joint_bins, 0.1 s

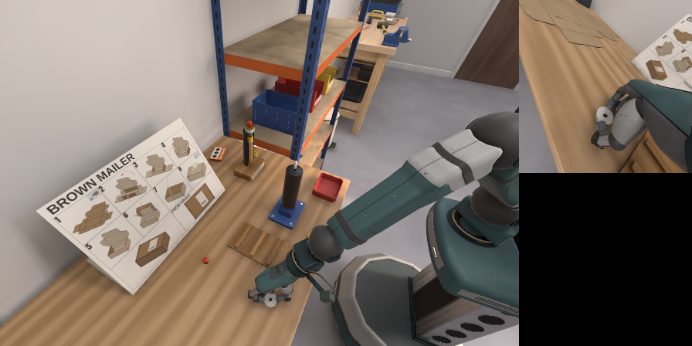R joints -36 38 98 6 16, 558 391 780, -7 16 -98, 92 39 0, 15, tips 17 26 106, 18 68 108, 6 44 65. Torso joints 486. Base. Camera 526 598 1440, 24 -68 -70, -93 -36 3

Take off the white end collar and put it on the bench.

128 128 128 128 128 39 127 126 129 128 130 129 128 128 128 128 128 128 128
